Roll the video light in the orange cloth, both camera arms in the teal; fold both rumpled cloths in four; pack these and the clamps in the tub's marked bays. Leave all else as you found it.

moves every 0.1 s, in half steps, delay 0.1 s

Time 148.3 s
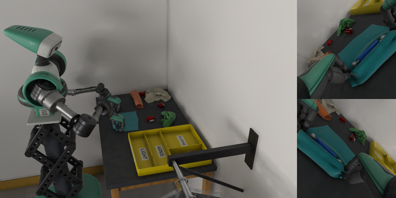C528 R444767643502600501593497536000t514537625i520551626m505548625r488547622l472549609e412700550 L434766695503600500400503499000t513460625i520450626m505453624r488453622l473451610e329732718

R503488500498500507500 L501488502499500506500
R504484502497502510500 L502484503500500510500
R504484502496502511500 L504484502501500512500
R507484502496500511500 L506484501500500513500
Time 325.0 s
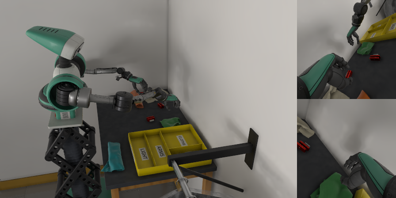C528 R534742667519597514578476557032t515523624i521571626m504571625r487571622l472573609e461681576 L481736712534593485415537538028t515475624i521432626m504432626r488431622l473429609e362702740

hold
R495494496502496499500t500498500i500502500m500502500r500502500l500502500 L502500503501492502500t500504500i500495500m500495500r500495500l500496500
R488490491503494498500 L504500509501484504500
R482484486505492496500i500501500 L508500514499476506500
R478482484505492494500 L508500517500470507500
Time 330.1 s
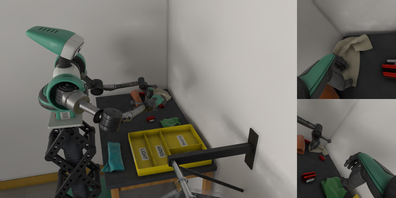C528 R510726644528582550540442572036t515521624i521572626m504572625r487573622l472575609e450680530 L496768744501600502460503409037t515479624i521427626m504427625r488426622l473425609e400722711

L500510500
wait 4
Lt501495500i500506500m500505500r500505500l500505500
L498508501
Li500507500m500505500r500506500l500505500
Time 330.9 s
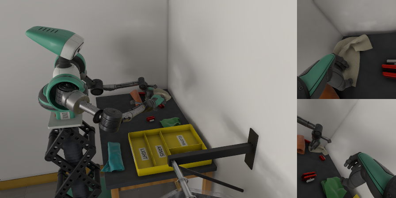C528 R510726644528582550540442571036t515521624i521572626m504572625r487573622l472575609e450680530 L496768744501600502460503409036t514479624i521428626m504428625r488428622l473426609e400722711

L498508501t500496500i500507500m500505500r500506500l500505500
Lt500496500i500507500m500505500r500506500l500505500
Lt500496500i500507499m500505500r500506500l500505500
Lt500495500i500507499m500505500r500506500l500505500
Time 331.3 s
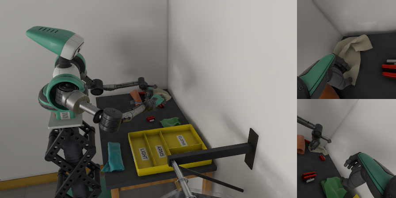C528 R510726644528582550540442571036t515521624i521572626m504572625r487573622l472575609e450680530 L496768744501600502459503409022t515475624i521439626m504436625r488436622l473433609e400722711

L498506501498500501500t500495500i500506500m500505500r500506500l500505500
Lt500495500m500505500r500506500l500505500
L498508501t500495500i500505500m500505500r500506500l500505500
Lt500495500i500506499m500505500r500506499l500505500
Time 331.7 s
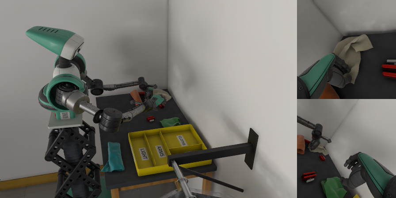C528 R510726644528582550540442572036t515521624i521572626m504572625r487573622l472575609e450680530 L496768744501600501459502409011t514470624i521445626m504443625r488444622l473440609e400722711

R500500500 Lt501494500i500506499m500505500r500506499l500505500
Lt501494500i500505499m500504500r500506500l500505500
L500506500t501494500m500504500l500505500
Lm500504500r500503500l500505500
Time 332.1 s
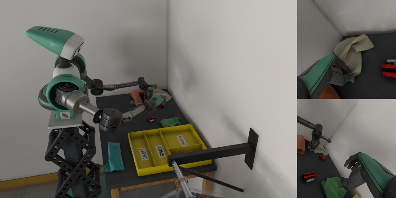C528 R510726644528582550540442571036t515521624i521572626m504572625r487573622l472575609e449680530 L496768744501600501459502409001t515465625i521450625m504448625r488451622l473446609e400722711

L500508500t500498499m500505500l500504500
Lt501490497i499505498m500502499
Lt502483495i499509497m501503498
Lt502477492i498511495m501503497
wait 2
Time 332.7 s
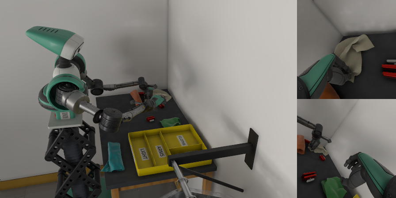C528 R510726644528582550540442571036t515521624i521572626m504572625r487573622l472575609e449680530 L496768744501600501459502409000t514464625i521450626m504450625r488453622l473451609e400722711

Lm500505498
hold
L498504501
L501486502504502499500
L504464502509504496500
L507436500512506493500
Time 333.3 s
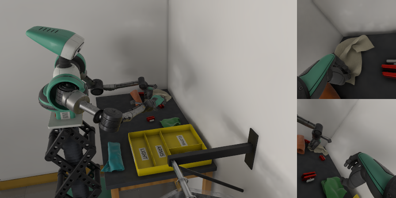C528 R510726644528582550540443572036t515521624i521572626m504572625r487573622l472575609e449680530 L496766744501600503459503409000t514463625i520449625m504449625r488453622l473451609e400722711

L507420500515506494500
L510412500517508492500
L512414499517508492500
L512416499517510492500
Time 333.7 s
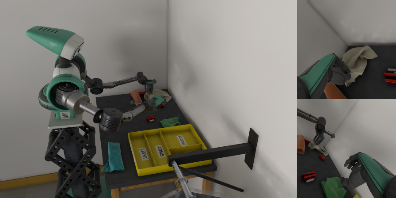C528 R510726644528582550540442572036t515521624i521572626m504572625r487573622l472575609e449680530 L498750744507599514455515412000t514463625i520449625m504449625r488453622l473451609e399721714

L513416500517512490500
R500500500 L513416500517514490500
L513418498518516487500e495486524
L515418496518516487500e495484526
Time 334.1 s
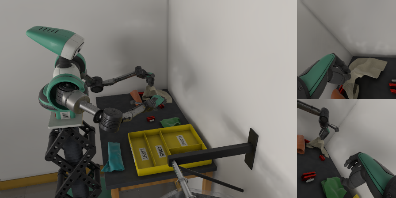C528 R510726644528582550540443572036t515521624i521572626m504572625r487573622l472575609e449680530 L501735744514596523450527418000t514463625i520449625m504449625r488453622l473451609e399719717

L515420496519518486500
L515420496519518486500
L514424495518518487500
L510426493518516487500
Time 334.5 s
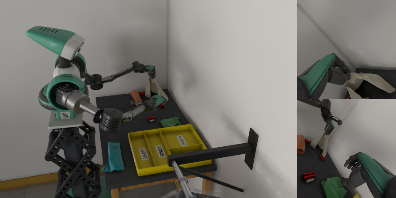C528 R510726644528582550540443572036t515521624i521572626m504572625r487573622l472575609e449680530 L504717744529590534443544431000t514464625i520450625m504449625r488453622l473451609e398716721

L504428492518518487500
L501430492514520485500
L498430491511522484500
L499430488511522484500e482484526
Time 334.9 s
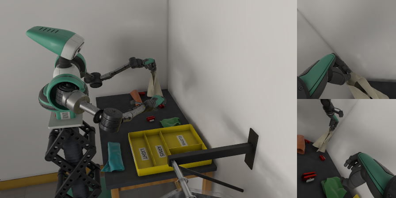C528 R510726644528582550540443572036t515521624i521572626m504572625r487573622l472575609e449680530 L506702742542582538440557444000t514464625i520450625m504449625r488453622l473451609e396714725

L499430486512522486500e482480526
L499432486511522484500
L501438484509522486500
L501448482509522486500
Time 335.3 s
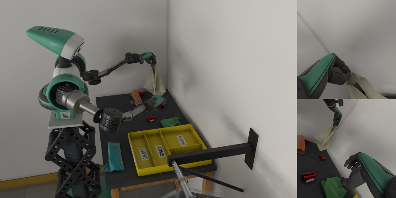C528 R510726644528582550540442572036t515521624i521572626m504572625r487573622l472575609e449680530 L506688739556574537439567458000t514464625i520450625m504449625r488453622l473451609e392711730

L502454479509522486500
L500464477509524488500
L502470473506526491500
L502472466502528493500
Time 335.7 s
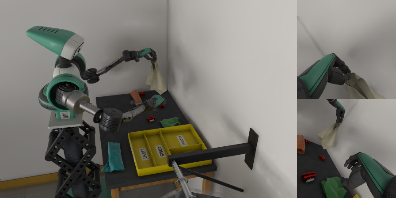C528 R510726644528582550540443572036t515521624i521572626m504572625r487573622l472575609e449680530 L507679735567567531439574472000t513464625i520450625m504449625r488453622l473451609e389709733

L502474459501528494500
L500478450501528494500
L499482446501528494500
L501486444501526494500e491484514
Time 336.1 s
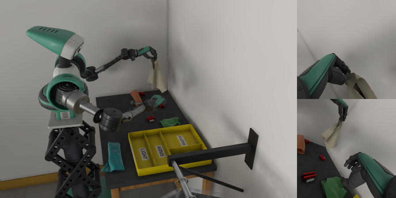C528 R510726644528582550540443572036t515521624i521572626m504572625r487573622l472575609e449680530 L507674725575564518438577485000t513464625i520450625m504449625r488453622l473451609e387706736

L500488447502524496500e494486512
L500494457500520497500
L499496466500516497500
L500500480
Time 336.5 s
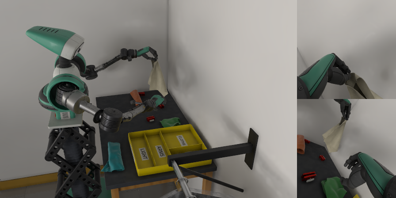C528 R510726644528582550540443572036t515521624i521572626m504572625r487573622l472575609e449680530 L507672715578562507439579495000t513464625i520450625m504449625r488453622l473451609e386704738

hold
hold
hold
L500498500
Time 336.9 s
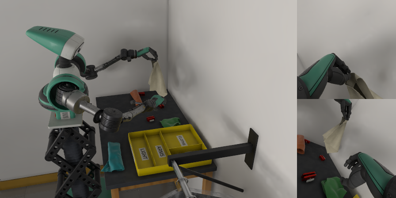C528 R510726644528582550540443572036t515521624i521572626m504572625r487573622l472575609e449680530 L507672713579561505439579497000t513464625i520450625m504449625r488453622l473451609e386704738

hold
hold
hold
hold
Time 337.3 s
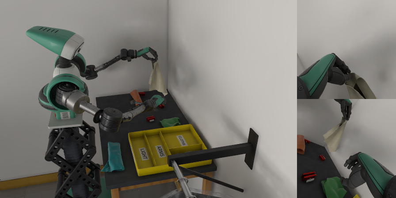C528 R510726644528582550540443572036t515521624i521572626m504572625r487573622l472575609e449680530 L507672713579561505439579497000t513464625i520450625m504449625r488453622l473451609e386704738

hold
hold
hold
hold
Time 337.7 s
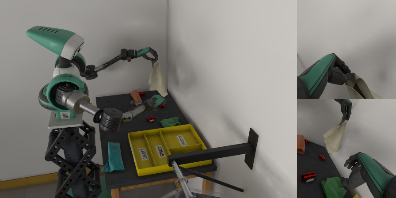C528 R510726644528582550540443572036t515521624i521572626m504572625r487573622l472575609e449680530 L507672713579561505439579497000t513464625i520450625m504449625r488453622l473451609e386704738

hold
hold
hold
hold
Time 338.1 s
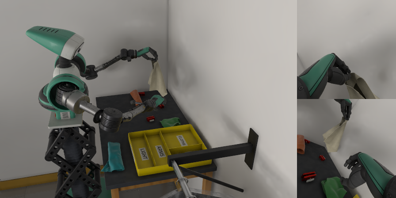C528 R510726644528582550540443572036t515521624i521572626m504572625r487573622l472575609e449680530 L507672713579561505439579497000t513464625i520450625m504449625r488453622l473451609e386704738

hold
hold
hold
hold
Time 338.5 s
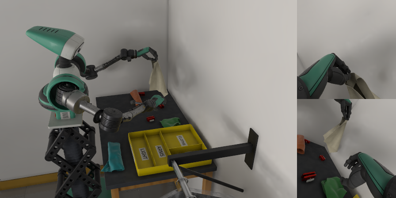C528 R510726644528582550540443572036t515521624i521572626m504572625r487573622l472575609e449680530 L507672713579561505439579497000t513464625i520450625m504449625r488453622l473451609e386704738

hold
hold
hold
hold
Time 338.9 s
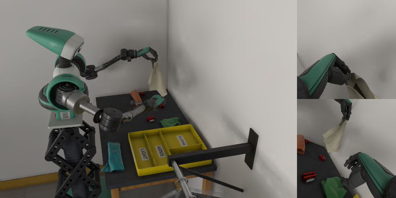C528 R510726644528582550540443572036t515521624i521572626m504572625r487573622l472575609e449680530 L507672713579561505439579497000t513464625i520450625m504449625r488453622l473451609e386704738

hold
hold
hold
hold
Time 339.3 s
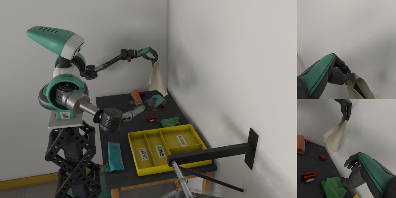C528 R510726644528582550540443572036t515521624i521572626m504572625r487573622l472575609e449680530 L507672713579561505439579497000t513464625i520450625m504449625r488453622l473451609e386704738

hold
hold
B495499500
B485497500
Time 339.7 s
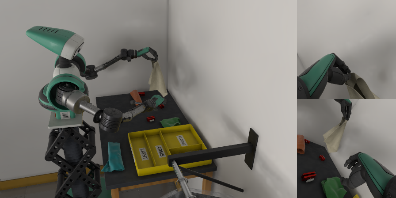C528 R510726644528582550540443572036t515521624i521572626m504572625r487573622l472575609e449680530 L507672713579561505439579497000t513464625i520450625m504449625r488453622l473451609e386704738

B470495500
B456493500
B445491501
B439489501
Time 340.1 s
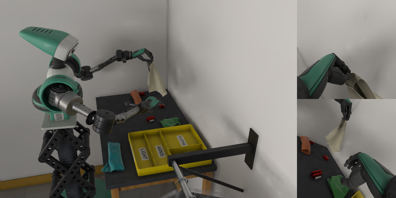C528 R501727641527582550540443572036t515521624i521572626m504572625r487573622l472575609e440680526 L500673710578562505438579496000t513464625i520450625m504449625r488453622l473451609e376704734

B436489501
B438490500
B444491500
B453492500
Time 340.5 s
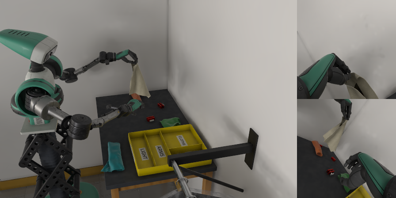C528 R473726631528582550540442572036t515521624i521572626m504572625r487573622l472575609e416680518 L470672699579561505439579497000t513464625i520450625m504449625r488453622l473451609e351704725

B464494500
B478496500
hold
hold
